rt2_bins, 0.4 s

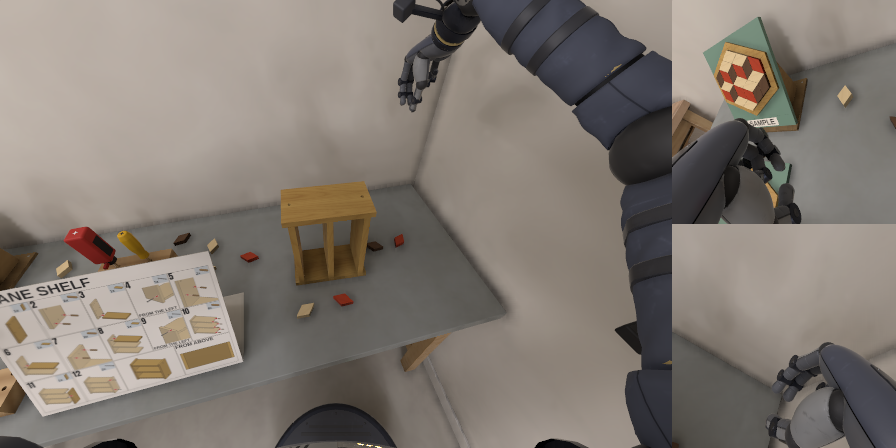R 700 -168 462, 0 0 -100, 98 18 0, 21, tips 16 29 124, 24 65 125, 6 65 125, -10 40 66, -22 39 59. L 319 816 189, 0 0 -100, -65 -76 0, 6, tips 17 -32 107, 18 -62 108, 6 -44 74, -10 -41 66, -21 -39 60. Base. Head 0 47. Camera 130 0 671, 68 0 -73, 0 -100 0

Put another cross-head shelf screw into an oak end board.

0 128 128 128 128 128 128 201 128 128 128 128 128 128 128 128 128 128 128 128 128 128 128 80 161 78 128 128 166 239 128 128 128 128 128 128 128 128 128 128 128 128 128 128 128 128 128 128 128 128
